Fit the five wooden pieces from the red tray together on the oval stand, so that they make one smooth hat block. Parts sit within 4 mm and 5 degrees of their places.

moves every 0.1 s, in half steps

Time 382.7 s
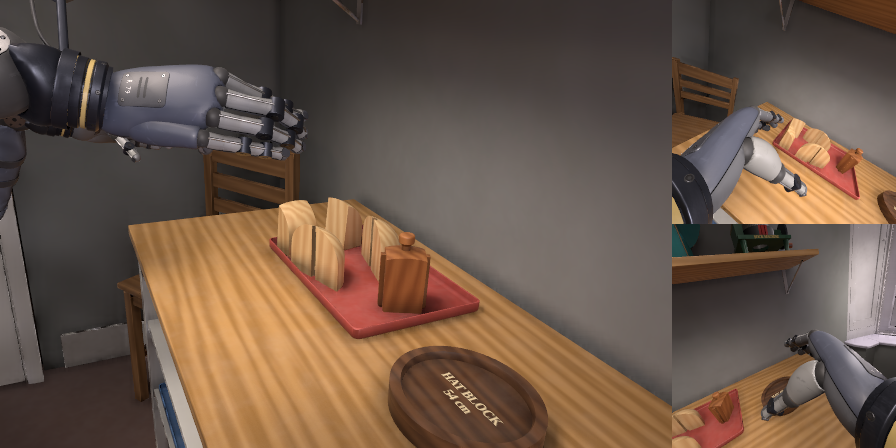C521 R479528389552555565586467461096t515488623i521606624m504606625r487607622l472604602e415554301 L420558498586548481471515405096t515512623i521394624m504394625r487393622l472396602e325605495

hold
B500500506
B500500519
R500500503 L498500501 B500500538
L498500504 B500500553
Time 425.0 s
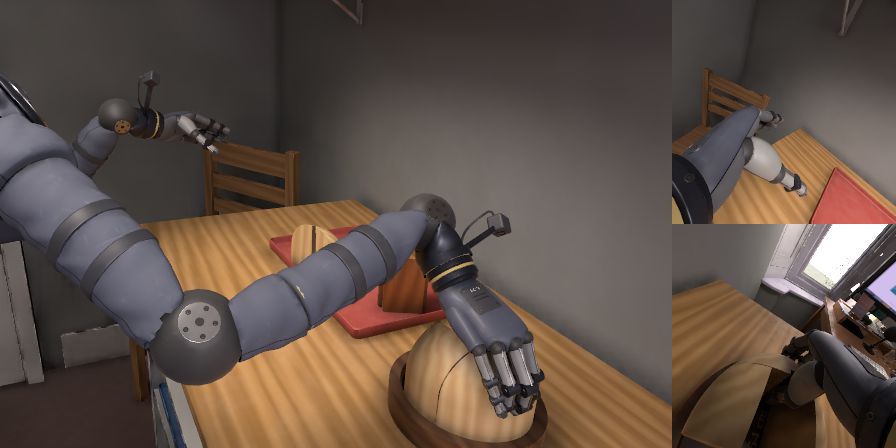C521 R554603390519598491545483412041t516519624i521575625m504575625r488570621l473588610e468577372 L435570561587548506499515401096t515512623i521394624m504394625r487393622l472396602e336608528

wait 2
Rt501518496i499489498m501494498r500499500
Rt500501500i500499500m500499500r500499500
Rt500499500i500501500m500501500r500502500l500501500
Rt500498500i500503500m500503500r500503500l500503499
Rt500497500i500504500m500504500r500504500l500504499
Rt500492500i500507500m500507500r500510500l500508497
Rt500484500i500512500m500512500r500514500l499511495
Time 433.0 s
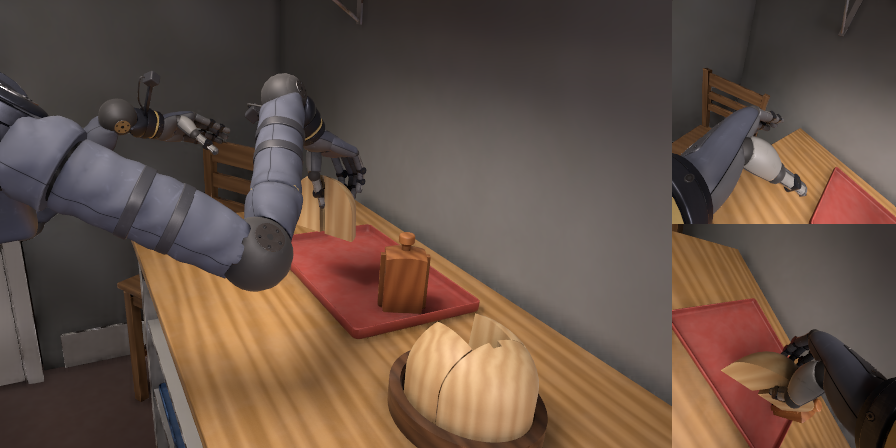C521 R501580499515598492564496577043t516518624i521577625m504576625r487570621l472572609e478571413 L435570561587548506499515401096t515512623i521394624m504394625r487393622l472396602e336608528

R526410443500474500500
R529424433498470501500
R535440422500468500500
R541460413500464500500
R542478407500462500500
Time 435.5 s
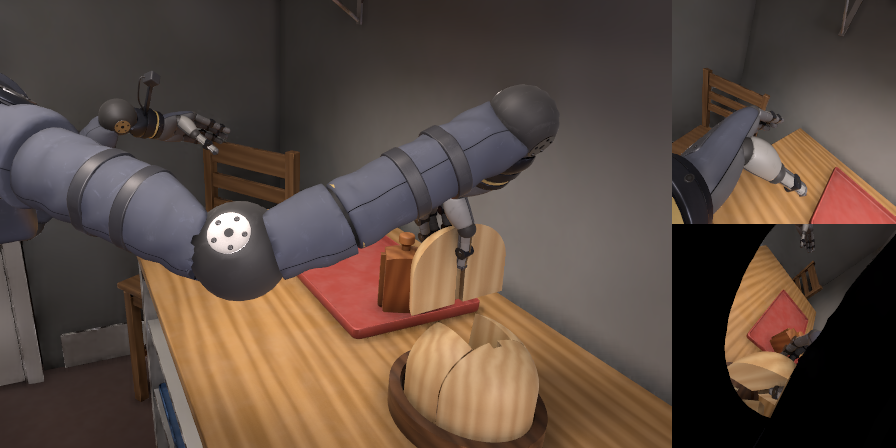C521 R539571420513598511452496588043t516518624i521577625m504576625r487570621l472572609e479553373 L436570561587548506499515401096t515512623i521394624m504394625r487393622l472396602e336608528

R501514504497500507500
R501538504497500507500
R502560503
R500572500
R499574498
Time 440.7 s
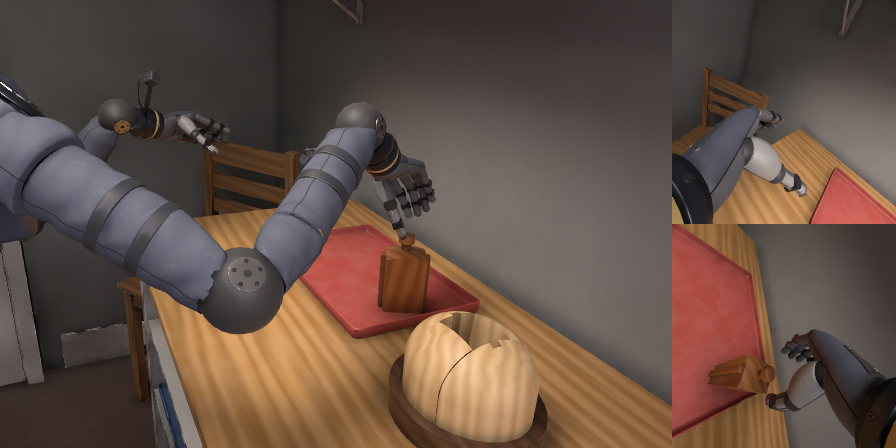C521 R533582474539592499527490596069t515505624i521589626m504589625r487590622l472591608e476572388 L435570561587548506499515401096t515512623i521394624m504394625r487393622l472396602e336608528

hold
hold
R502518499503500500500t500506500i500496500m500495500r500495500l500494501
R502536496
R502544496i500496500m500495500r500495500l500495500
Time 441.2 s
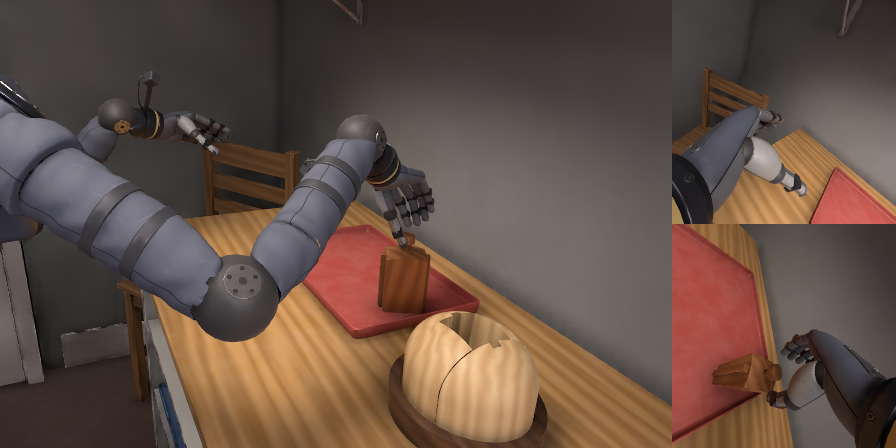C521 R533587474538592500527489595060t515509624i521586625m504584625r487585622l472586609e475574386 L435570561587548506499515401096t515512623i521394624m504394625r487393622l472396602e336608528

R500540500t500505500i500496500m500495500r500495500l500496500
R498526501i500495500m500495500r500495500l500496500
Rt500504500i500495500m500495500r500495500l500495500
Rt500504500i500495500m500495500r500495500l500496500
Rt500504500i500495500m500495500r500495500l500496500
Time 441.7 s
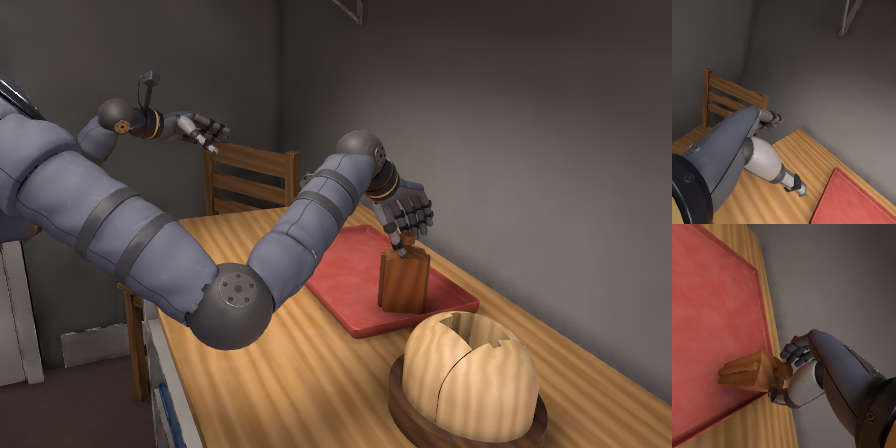C521 R533591474539592500527489595047t515515624i521579626m504577625r487578622l472579609e474576386 L435570561587548506499515401096t515512623i521394624m504394625r487393622l472396602e336608528

Rt500504500i500495500m500495500r500495500l500495500
Rt500504500i500495500m500495500r500495500
Rt500504500i500495500m500495500r500495500l500496500
Rt500504500i500494500m500495500r500495500l500495500
Rt500504500i500494500m500495500r500495500l500495500
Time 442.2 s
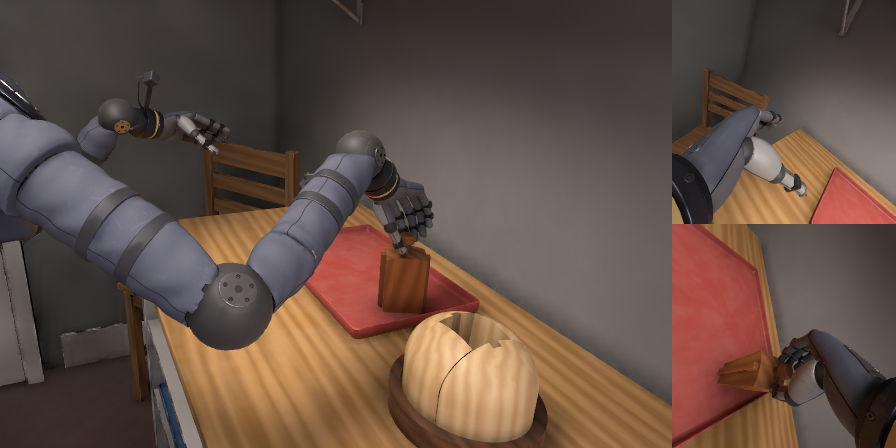C521 R533591474539592500527489595033t515521624i521570626m504569625r487570622l472572609e474576386 L435570561587548506499515401096t515512623i521394624m504394625r487393622l472396602e336608528

Rt500504500i500494500m500495500r500495500l500495500
Rt500504500i500494500m500495500r500495500l500495500
Rt500504500i501494500m500494500r500495500l500495500
Rt499505500i501494500m500500499r500495500l500495500
Rt499505500i500494500r500495500l500494500
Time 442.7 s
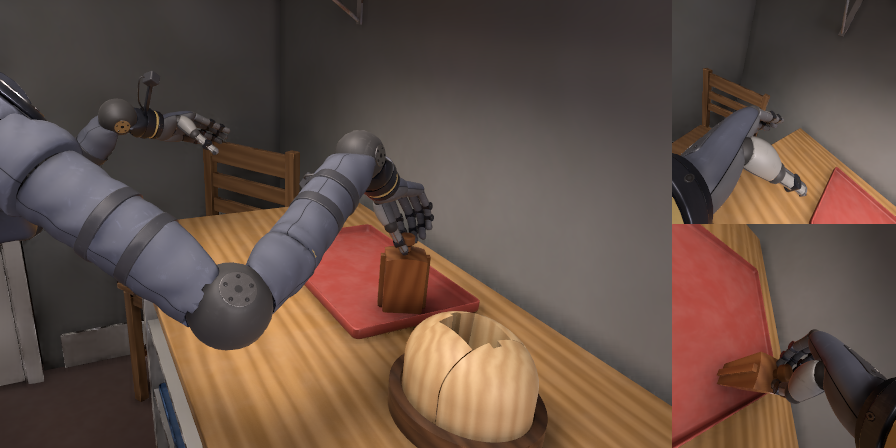C521 R533591474539592500527489595020t515527624i521561626m504564625r487562622l472564609e474576386 L435570561587548506499515401096t515512623i521394624m504394625r487393622l472396602e336608528

Rt500505500i500494500m500502500r500495500l500494500
Rt500504499i499497499m500497500r500495500
Rt501509497i499495497m500495499
Rt502515495i499492496m500494498
Rt501513497i500493498m500496499
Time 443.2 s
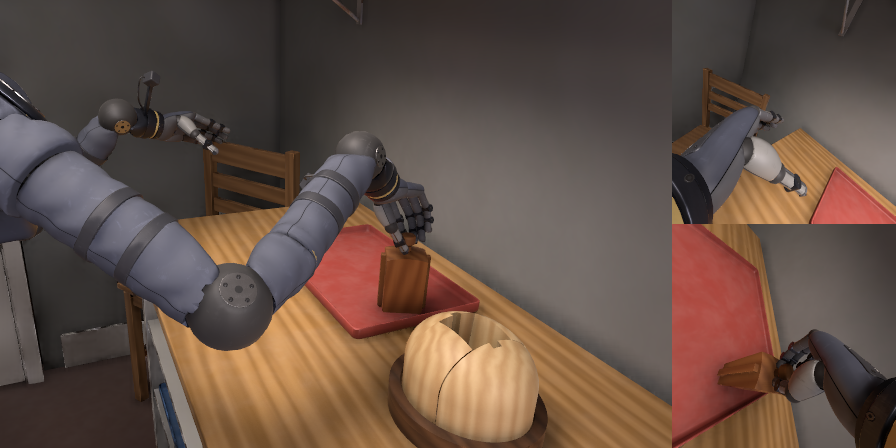C521 R533591474538592500527489596015t516531624i521559625m504563625r487556622l472559609e474576386 L435570561587548506499515401096t515512623i521394624m504394625r487393622l472396602e336608528

Rt501511497m500495499r500499500l500499500
hold
Rt500509497
hold
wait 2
R500496500
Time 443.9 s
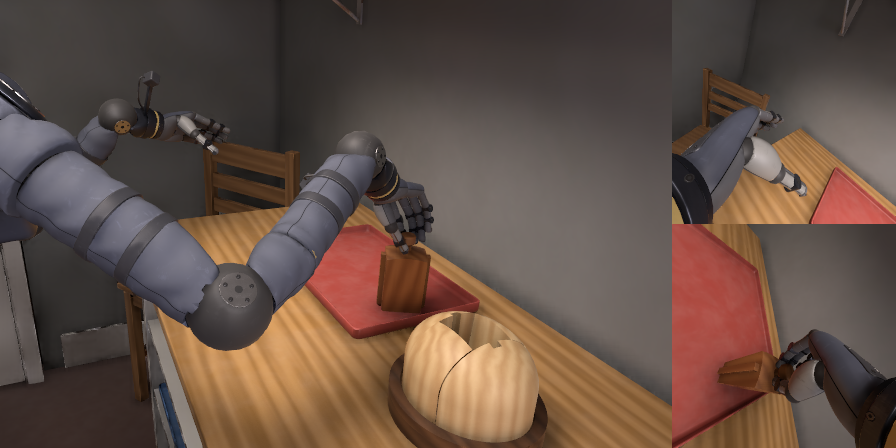C521 R533591474539592500527489595015t516530624i521558625m504563626r487556622l472558609e474576386 L435570561587548506499515401096t515512623i521394624m504394625r487393622l472396602e336608528

hold
hold
hold
R498480501
R499460498500502500500
R501434494500504500500
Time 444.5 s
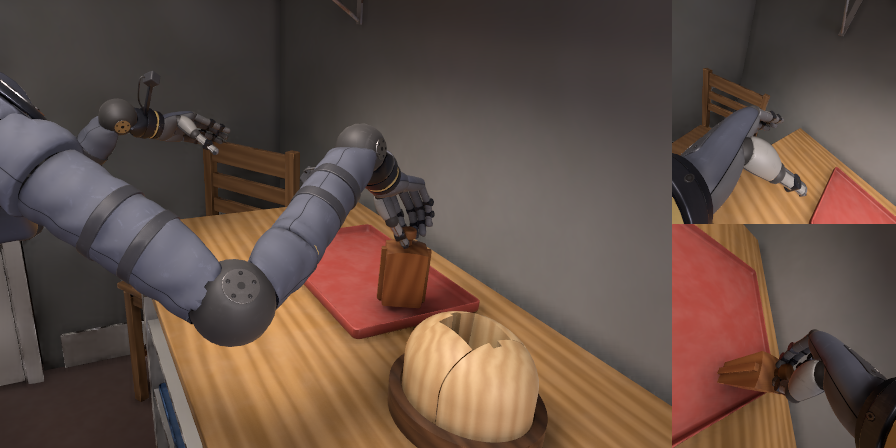C521 R533587474538592500528489595015t516530624i521558625m504563626r487555622l472558609e475574386 L436570561587548506499515401096t515512623i521394624m504394625r487393622l472396602e336608528

R500416486500508500500t499511497m501495497
R504406471500516500500t499513496i499493497m501494497
R508410453500524500500t500515496i499492497
R511418436500530500500m500493498
R514430426500534500500m500493497
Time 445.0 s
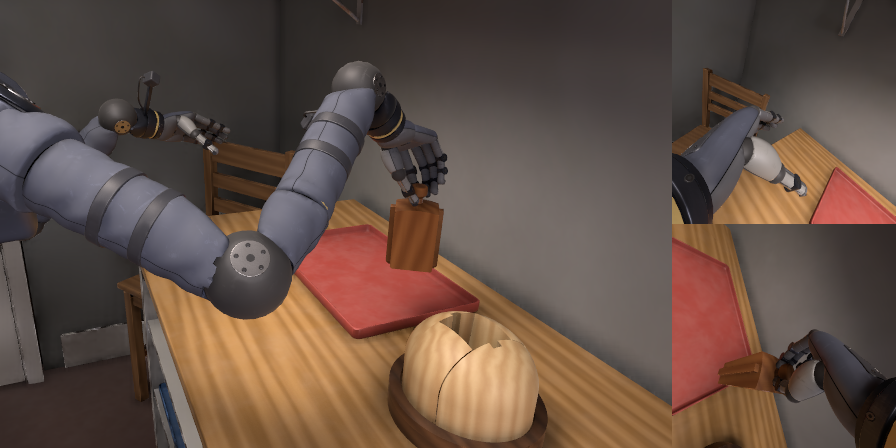C521 R535565464538592493544489589014t515531624i521558625m504563625r487555622l472558609e479565385 L435570562587548506499515401096t515512623i521394624m504394625r487393622l472396602e336608528

R515444421500536500500
R517458420499538498500
R516468418499536498500
R516472415500536500500
R516478415500538500500
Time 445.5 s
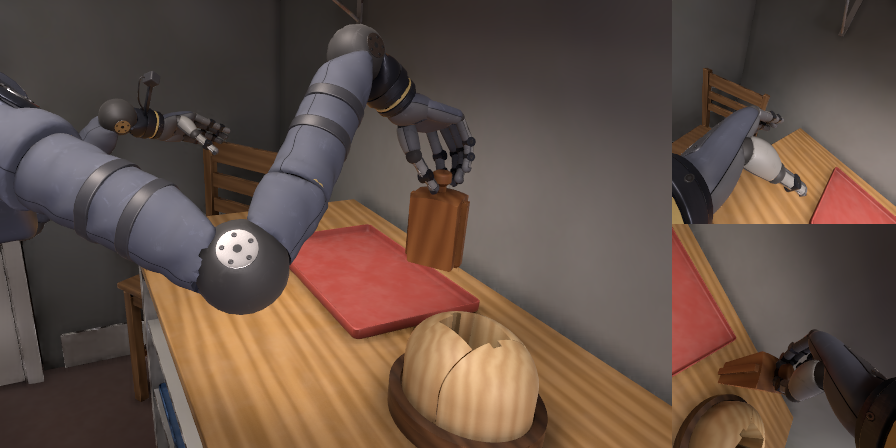C521 R539554442534592481571488570014t515531624i521558625m504563625r487555622l472558609e479559376 L435570561587548506499515401096t515512623i521394624m504394625r487393622l472396602e336608528

R516480415500538500500
R516482415498536501500
R518482417498536501500
R517484420499536498500
R517490423499536498500
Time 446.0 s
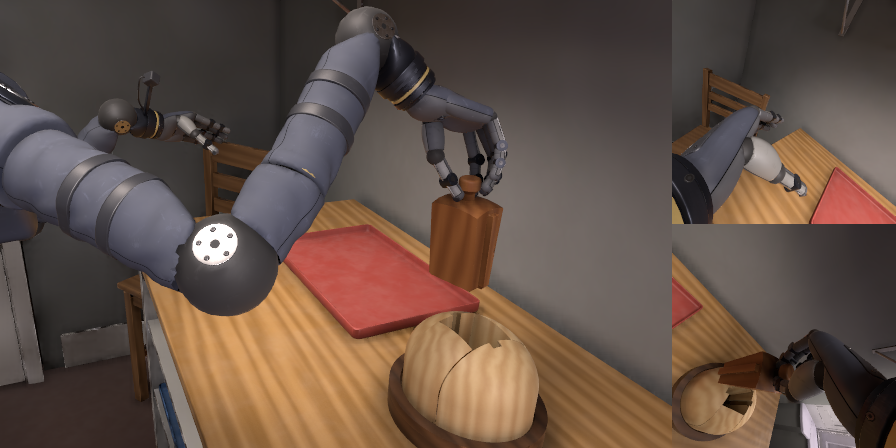C521 R544550421526592472589489544014t515531624i521558625m504563625r487555622l472558609e477555368 L435570561587548506499515401096t515512623i521394624m504394625r487393622l472396602e336608528

R514496426500536500500
R512504438500532500500
R507518461498520501500
R503528483498508501500
R500520497499502498500
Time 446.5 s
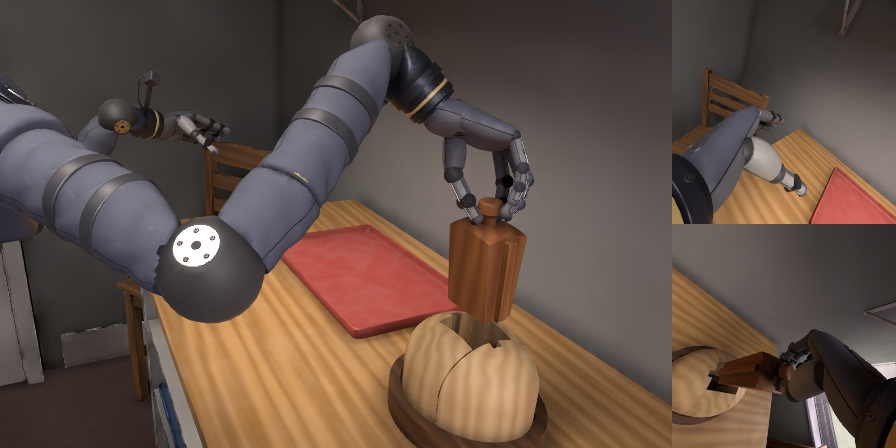C521 R547553405518592466597489520014t515531624i521558625m504563625r487555622l472558609e474554363 L435570561587548506499515401096t515512623i521394624m504394625r487393622l472396602e336608528

hold
hold
R498502501500502503500
R500508503498502504500
R501516504498502504500
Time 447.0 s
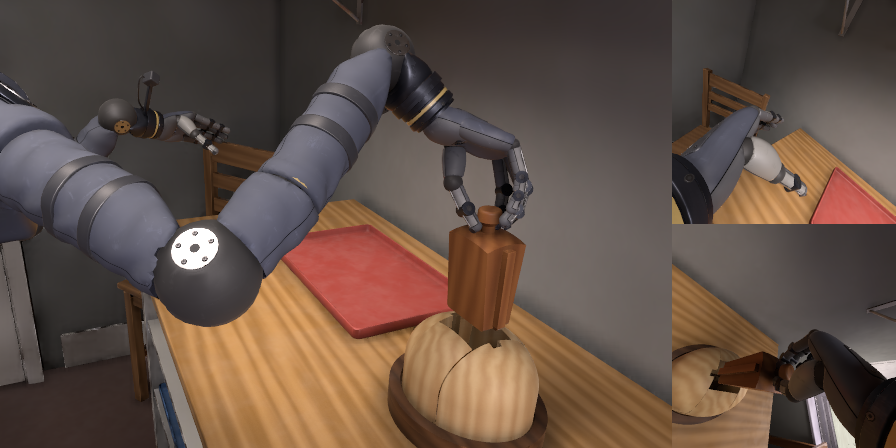C521 R547555405517592465598490519014t515531624i521558625m504563625r487555622l472558609e474555363 L435570561587548506499515401096t515512623i521394624m504394625r487393622l472396602e336608528

R501518504498502504500
R500512503
hold
hold
hold
R500500500
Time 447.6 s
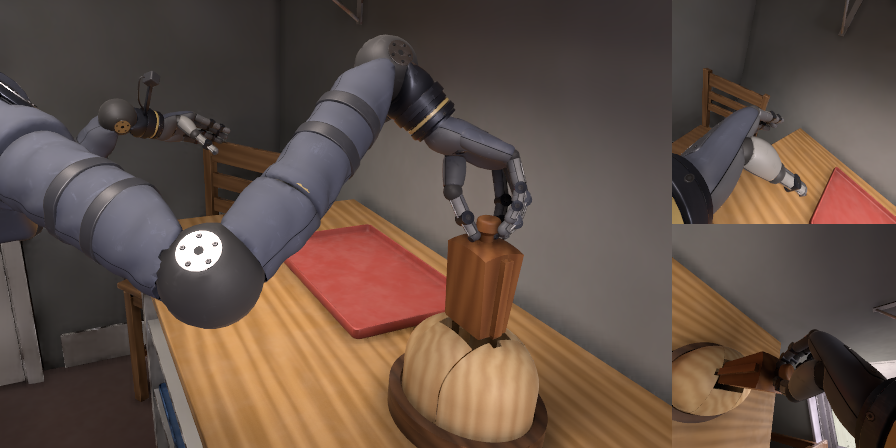C521 R547558406515592464598492518014t515531624i521558625m504563625r487555622l472558609e474556364 L435570561587548506499515401096t515512623i521394624m504394625r487393622l472396602e336608528

R500504500
R500508500
R497508500
R497508500
R498508501m501492496
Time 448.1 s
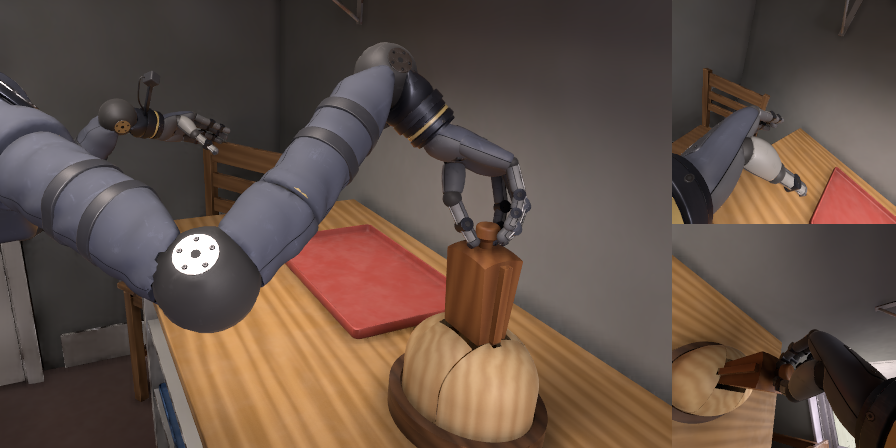C521 R547560406515592464598491518014t515531624i521558625m504563625r487555622l472558609e473556363 L435570561587548506499515401096t515512623i521394624m504394625r487393622l472396602e336608528

R498508501
R500508500
R500506500
R498502501498502501500
hold
